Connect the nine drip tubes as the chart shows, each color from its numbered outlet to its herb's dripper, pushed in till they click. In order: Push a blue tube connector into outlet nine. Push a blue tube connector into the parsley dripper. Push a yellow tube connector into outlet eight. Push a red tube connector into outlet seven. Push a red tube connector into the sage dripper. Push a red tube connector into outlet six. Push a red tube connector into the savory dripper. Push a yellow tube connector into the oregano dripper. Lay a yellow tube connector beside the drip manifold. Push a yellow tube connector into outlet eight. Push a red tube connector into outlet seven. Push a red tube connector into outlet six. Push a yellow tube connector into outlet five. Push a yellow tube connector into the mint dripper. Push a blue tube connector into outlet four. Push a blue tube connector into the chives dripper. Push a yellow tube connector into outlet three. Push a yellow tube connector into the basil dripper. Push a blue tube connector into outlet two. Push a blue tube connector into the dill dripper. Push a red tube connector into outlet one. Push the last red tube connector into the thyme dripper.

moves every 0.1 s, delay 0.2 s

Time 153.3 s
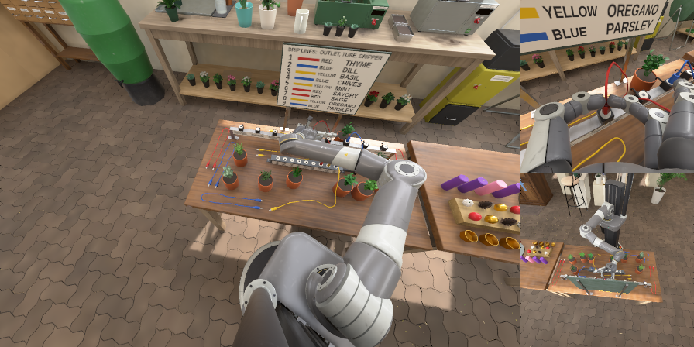C560 R572676417558543569577498437002t500485657i530613666m500510660r470615666e609620314 E535561

R498502497
R498504498t500508496i500497502m500487493r500503498
R499507498
R499509498t500509495i500497502m500486491
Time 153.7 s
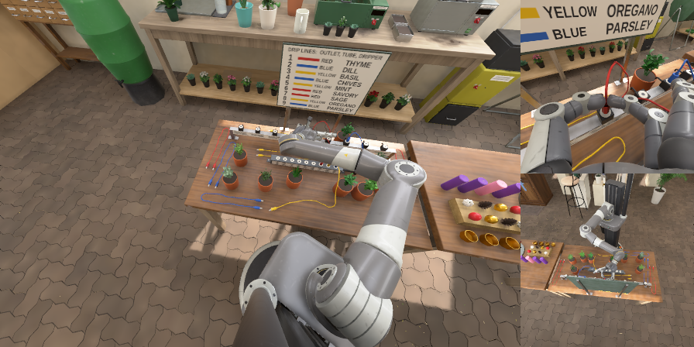C560 R572676417558542569577498437002t500485658i530611668m500510660r470614666e609620314 E535561

R500510499
R500510499t500510495i500497502m500485491r500499501
Ri500497502m500484490r500498501
R500505499
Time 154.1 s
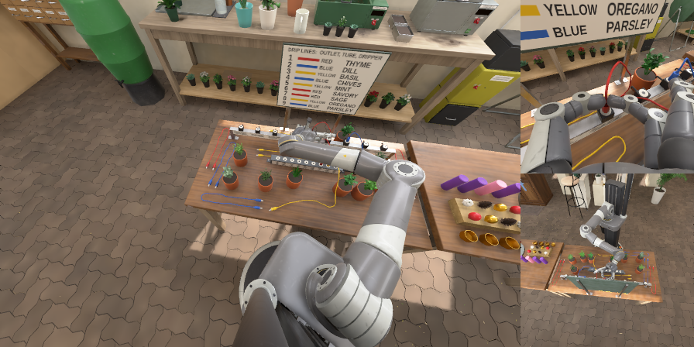C560 R572677417558542570577498437001t500485657i530608670m500510660r470615665e609621314 E535561

R500502499t500511494i500498501m500482489r500499501
R500501499
Rt500512493i500498501m500481488r500503498
Rt500513493i500497501m500480487r500501499
